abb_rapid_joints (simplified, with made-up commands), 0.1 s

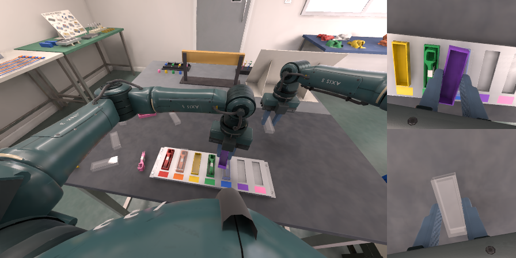R joints 97 25 -110 63 -76 78 32, 587 -191 78, -1 0 -100, 7 -100 0, 30. L joints 80 12 -84 100 -99 96 84, 386 -24 80, 0 1 -100, -6 -100 -1, 25. Torso joints 390. Base. Head 13 46. Camera 108 18 469, 68 16 -72, 22 -97 0
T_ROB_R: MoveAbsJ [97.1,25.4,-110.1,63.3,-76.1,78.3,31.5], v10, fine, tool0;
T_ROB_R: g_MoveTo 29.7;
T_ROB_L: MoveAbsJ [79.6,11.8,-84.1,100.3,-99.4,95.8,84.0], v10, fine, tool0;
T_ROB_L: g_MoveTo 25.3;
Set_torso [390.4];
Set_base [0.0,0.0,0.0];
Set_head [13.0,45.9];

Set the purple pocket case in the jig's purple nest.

T_ROB_R: g_MoveTo 20.7;
T_ROB_L: MoveAbsJ [79.3,2.4,-84.6,91.5,-100.8,95.0,90.5], v400, fine, tool0;
T_ROB_L: g_MoveTo 19.4;
Set_base [0.2,0.3,0.0];
